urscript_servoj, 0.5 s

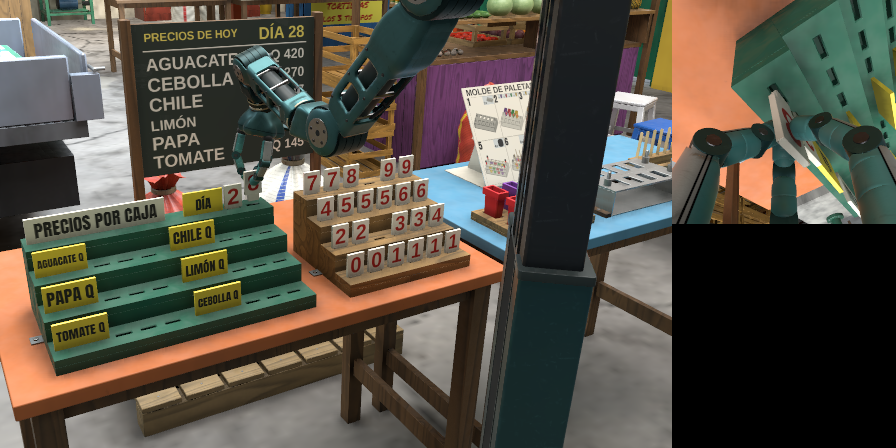R joints 39 33 80 -23 -101 -114, 459 -313 210, 16 21 -96, 34 91 25, 2, tips 0 -7 151, 12 7 152, -5 3 151. Torso joints 808. Base. Camera 60 1063 709, 14 -91 -39, -99 -16 2
servoj([0.6830, 0.5836, 1.4016, -0.4039, -1.7577, -1.9820])
rq_move(252)
set_thumb([0.000, -0.007, 0.151])
set_index([0.012, 0.007, 0.152])
set_middle([-0.005, 0.003, 0.151])
set_torso([0.808])
set_base([0.000, 0.000, 0.0000])

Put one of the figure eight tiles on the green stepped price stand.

servoj([0.6831, 0.5558, 1.3757, -0.4007, -1.6975, -1.9371])
rq_move(251)
set_thumb([0.000, 0.006, 0.143])
set_index([-0.007, -0.004, 0.139])
set_middle([0.012, -0.008, 0.138])
set_base([0.000, 0.000, -0.0006])
